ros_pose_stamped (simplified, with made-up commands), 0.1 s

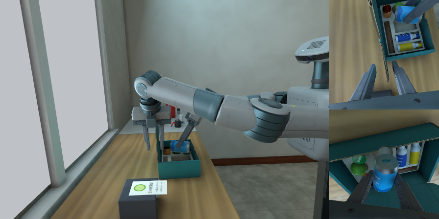R 682 -3 911, 54 7 -84, 24 94 23, 52. L 785 173 976, 0 -37 -93, -100 0 0, 40. Base. Camera 726 885 1248, 2 -98 -18, -100 -1 -5
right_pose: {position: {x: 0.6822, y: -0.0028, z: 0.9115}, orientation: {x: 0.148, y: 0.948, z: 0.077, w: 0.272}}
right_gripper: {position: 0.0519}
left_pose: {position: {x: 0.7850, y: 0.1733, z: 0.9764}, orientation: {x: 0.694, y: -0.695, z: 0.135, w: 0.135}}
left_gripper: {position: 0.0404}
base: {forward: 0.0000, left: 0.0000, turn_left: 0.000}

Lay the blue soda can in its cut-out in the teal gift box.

right_pose: {position: {x: 0.6799, y: 0.0053, z: 0.9034}, orientation: {x: 0.037, y: 0.963, z: 0.022, w: 0.266}}
right_gripper: {position: 0.0470}
left_pose: {position: {x: 0.7848, y: 0.1733, z: 0.9765}, orientation: {x: 0.694, y: -0.695, z: 0.135, w: 0.135}}
base: {forward: -0.0001, left: 0.0000, turn_left: 0.000}
